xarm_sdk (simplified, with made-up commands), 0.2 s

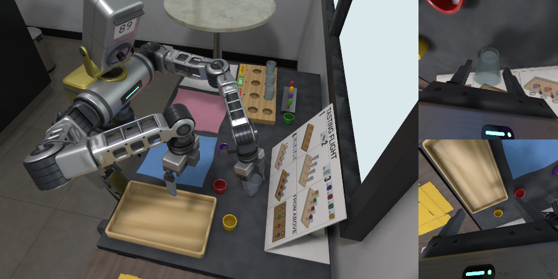R 430 -213 995, 0 0 -100, 0 100 0, 110. L 601 -33 823, 34 -8 -94, 20 98 0, 68. Base. Camera 697 -627 1665, -28 62 -73, 90 43 1
right.set_servo_cartesian([430.2, -212.6, 995.0, -180.0, 0.0, -180.0])
right.set_gripper_position(850)
left.set_servo_cartesian([600.8, -32.5, 823.1, -179.8, 20.5, 168.3])
left.set_gripper_position(529)
base.move(0.0, 0.0, 0.0)

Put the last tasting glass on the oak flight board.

right.set_servo_cartesian([430.4, -212.7, 994.8, -180.0, 0.0, -180.0])
left.set_servo_cartesian([601.4, -32.4, 823.2, -179.9, 20.3, 168.2])
left.set_gripper_position(507)
